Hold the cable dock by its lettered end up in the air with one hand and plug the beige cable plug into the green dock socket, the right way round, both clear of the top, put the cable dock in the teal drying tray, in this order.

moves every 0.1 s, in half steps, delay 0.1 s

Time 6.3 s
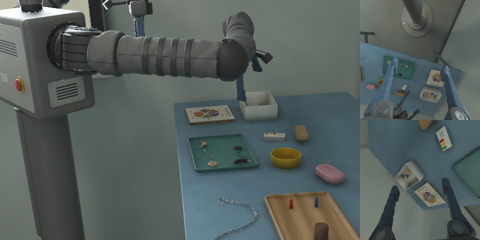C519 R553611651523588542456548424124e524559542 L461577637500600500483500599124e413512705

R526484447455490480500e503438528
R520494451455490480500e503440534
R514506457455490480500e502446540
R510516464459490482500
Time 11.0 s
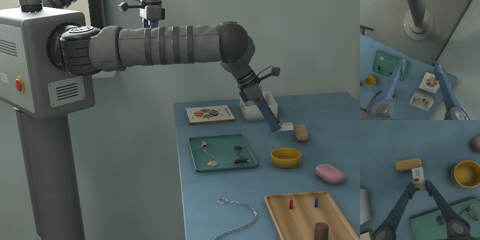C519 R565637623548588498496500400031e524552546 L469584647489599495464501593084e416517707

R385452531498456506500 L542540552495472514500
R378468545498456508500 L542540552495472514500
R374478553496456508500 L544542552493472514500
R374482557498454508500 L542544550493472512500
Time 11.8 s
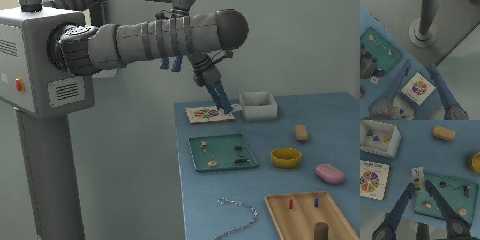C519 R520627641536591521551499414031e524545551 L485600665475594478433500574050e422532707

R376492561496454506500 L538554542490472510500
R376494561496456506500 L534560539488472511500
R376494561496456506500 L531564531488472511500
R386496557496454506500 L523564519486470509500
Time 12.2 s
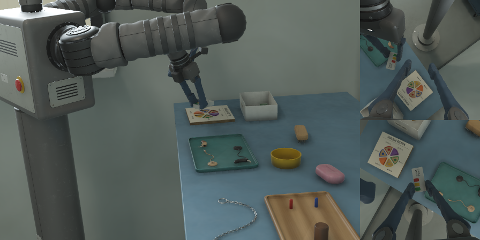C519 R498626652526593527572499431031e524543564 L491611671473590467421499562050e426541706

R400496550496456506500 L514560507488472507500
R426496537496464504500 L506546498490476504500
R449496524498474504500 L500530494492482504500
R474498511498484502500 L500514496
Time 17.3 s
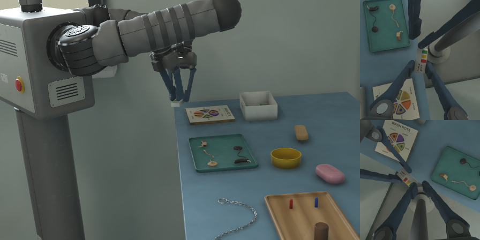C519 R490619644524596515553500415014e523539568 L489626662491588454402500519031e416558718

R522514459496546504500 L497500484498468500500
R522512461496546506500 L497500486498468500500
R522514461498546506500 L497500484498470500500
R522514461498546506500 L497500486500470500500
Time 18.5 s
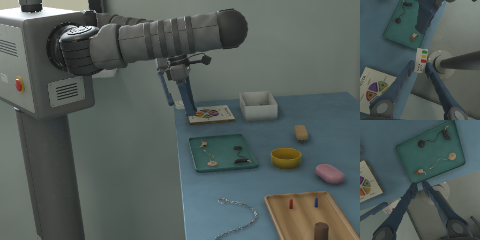C519 R500626626519598497483500401014e524547555 L488626656514588454404500471031e406562726

L500498500
hold
hold
R507506488500516502500 L500500496500490500500
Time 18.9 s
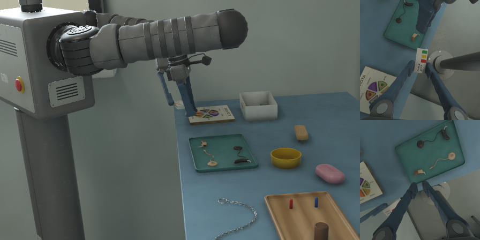C519 R500626626519598497483500401014e524547555 L488626656514588454404500470031e406562726

R515514473500532504500 L500500490498478500500
R520520463502544506500 L497500486498470498500
R520520463502546506500 L497500486498470498500
R519522465502546506500 L497500486500470498500
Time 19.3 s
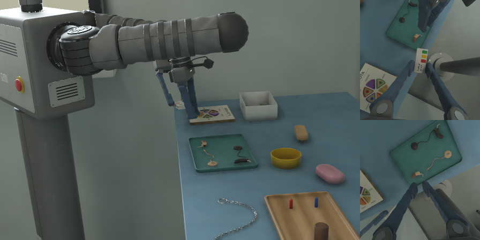C519 R502628622516599494465500406014e524550549 L488626654520587456409500459031e404563727

R519524465502546506500 L499500486500470500500e490510504
R519524465502546504500 L497500486500468500500
R519526465504546504500 L497500486498468500500
R517526469504546504500 L497500488498468500500
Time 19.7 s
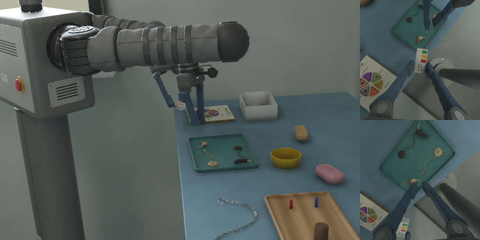C519 R505632615510599492441500419014e524554541 L488626651528587460418500442031e402564728

R517530471504546504500 L498502490498470500500
R517532473504544504500 L498502490498470500500
R515536475504544504500 L497504488498470500500
R513538479504546504500 L497504488500468500500
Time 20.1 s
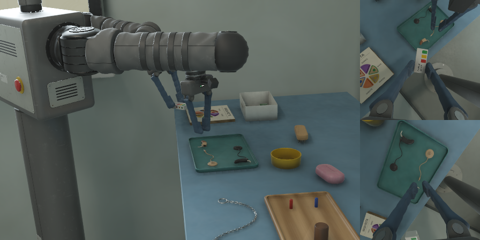C519 R508638609505600493419500441014e522559534 L487626649536587466432500427031e402565728

R511540484504546504500 L499502488500468500500
R509538488506546504500 L499500488500468500500
R506534490506544502500 L500498490500470498500
R504526494504536502500 L498500492500476498500
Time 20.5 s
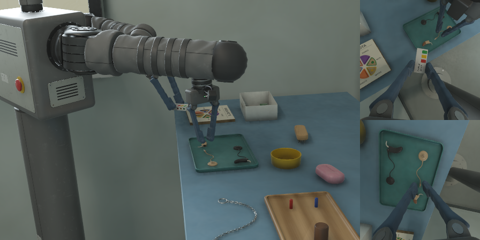C519 R510645607501600495406500466014e520563529 L487626647542587474447500415031e404565727

R502518498504526500500 L500500496500482498500
R500510500502514500500
hold
R500502500500502500500
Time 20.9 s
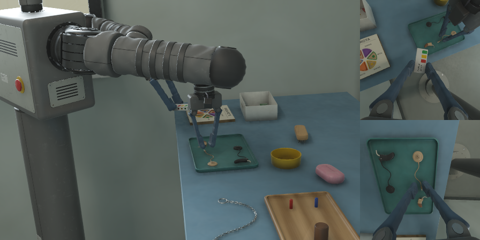C519 R510647606501600496403500478014e520565528 L487626646545586477454500411031e405566726

hold
hold
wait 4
R498504502
R498510502
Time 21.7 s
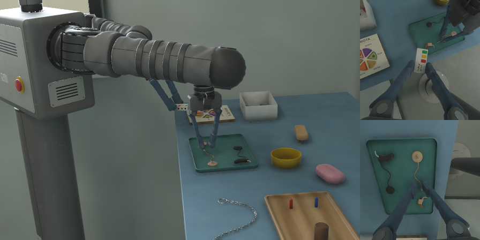C519 R510648606501600496402500478014e520565528 L487626646545586477454500411031e405566726

R496518504
R496524504
R496526506
R496522504
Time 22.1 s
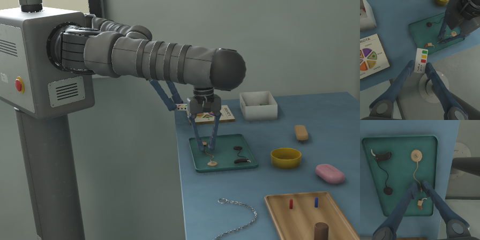C519 R509651607501600496402500478014e520567529 L487626646545586477454500411031e405566726

R498516502
R500510500
hold
hold
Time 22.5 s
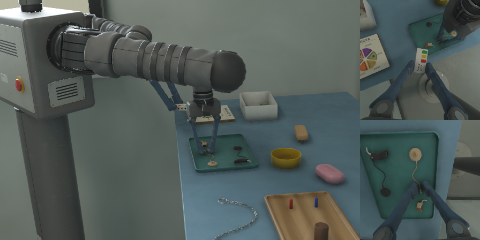C519 R509653607501600496402500478014e520567530 L487626646545586477454500411031e405566726

hold
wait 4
R500504500500500500493
hold
hold
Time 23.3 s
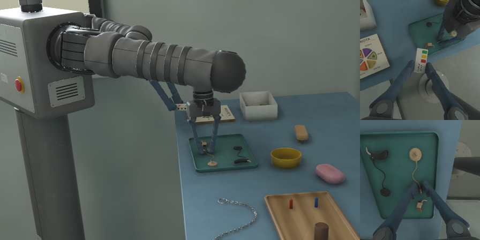C519 R509653607501600497402500478014e520567530 L487626646545586477454500411031e405566726

hold
hold
hold
hold
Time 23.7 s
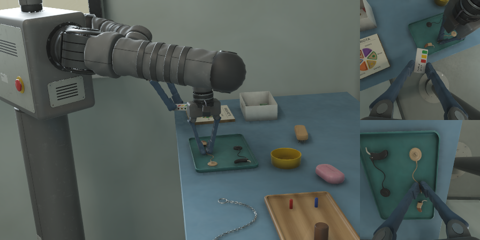C519 R509653607501600497402500478004e520568530 L487626646545586477454500411031e405566726

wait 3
R500500500
R500498500
R500494500
R500490500
R498490500500502500500
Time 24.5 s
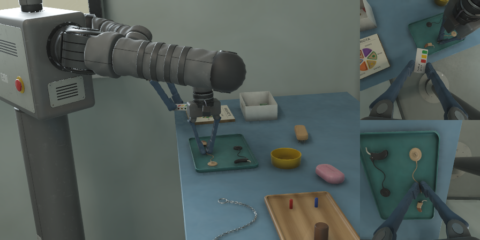C519 R509653607501600497402500478004e520567530 L487626646545586477454500411031e405566726

R498492500502504500500
R492492498502506500500
R488490497502508500500
R480490493502510500500
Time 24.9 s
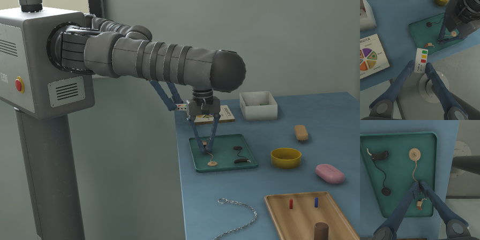C519 R508651607501600497402500480004e520567528 L487626646545586477454500411031e405566726

R476492493502510500500
R474494491502510502500
R472496493502508502500
R472498491502508502500
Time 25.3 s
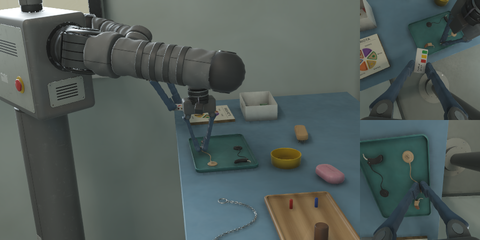C519 R504650606500600499401500487004e519567527 L487626646545586477454500411031e405566726

R472500493502508500500
R476502493502508500500
R480504495
R486506497
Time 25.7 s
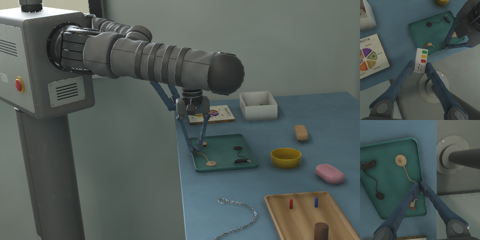C519 R500650605500600500400500491004e518568525 L487626646545586477454500411031e405566726

R492508498
R496508498
R500508498
R500510498
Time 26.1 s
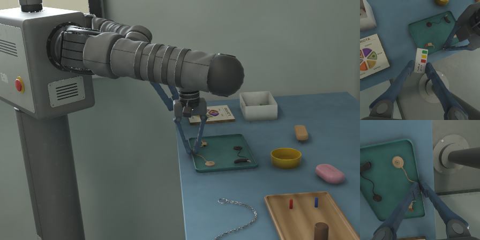C519 R498651604500600500400500492004e518569525 L487626646545586477454500411031e405566726

R500510496
R500512496
R500516494
hold
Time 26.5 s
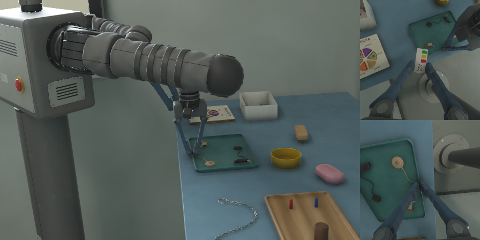C519 R498652604500600501400500491005e518569525 L487626646545586477454500411031e405566726

L500500500
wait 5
R500514494
R500516496
hold
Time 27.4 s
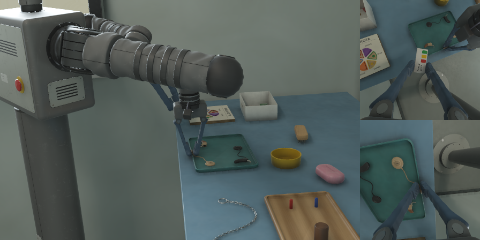C519 R498652604500600501400500491005e518569524 L487626646545586477454500411031e405566726

R500516496
hold
hold
R500504498
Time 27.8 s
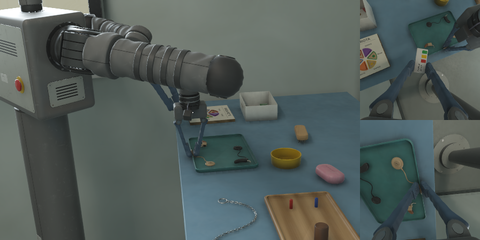C519 R498653604500600500400500491005e518569525 L487626646545586477454500411031e405566726

R500496500500502500497
R500492500
R500490500500502502500 L500500498
R504488502498506508500 L508500490500498500500
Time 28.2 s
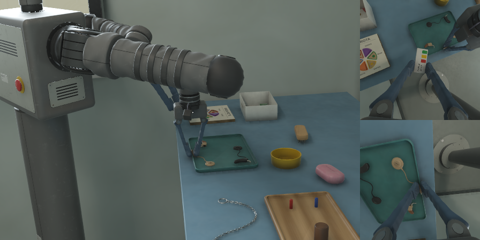C519 R498652604500600500400500492004e518569525 L487626646545586477454500411031e405566726

R510488502497514516500 L519502481498498500500
R522480499495522526500 L537504466498498498500
R530472497493526532500 L552508456
R536462492496528536500 L562510445498498496500
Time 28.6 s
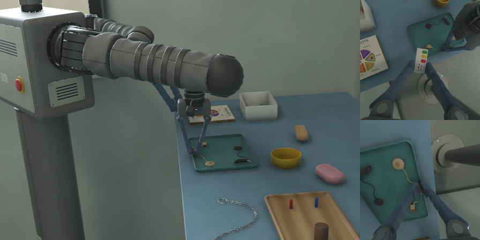C519 R500650604489599499401489501004e518568523 L491626643545586477455500411031e410567722

R534458491498530538500 L564514443498498496500
R531456487502530538500 L562514441498498494500
R531456487502530538500 L560516441498498494500
R529456487504530538500 L555518438498498494500
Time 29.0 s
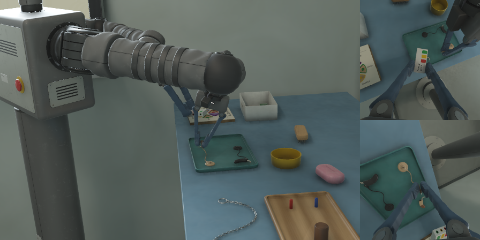C519 R506642602467594502407468518004e516566519 L502629633547585476456500410031e420570712

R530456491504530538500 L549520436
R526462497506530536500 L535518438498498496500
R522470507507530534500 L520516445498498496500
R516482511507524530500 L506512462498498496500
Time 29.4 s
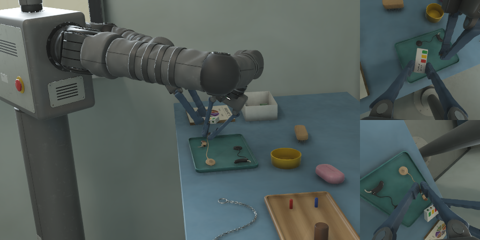C519 R512635601446583514424445534004e515565516 L510632620549584476457499410031e427574703

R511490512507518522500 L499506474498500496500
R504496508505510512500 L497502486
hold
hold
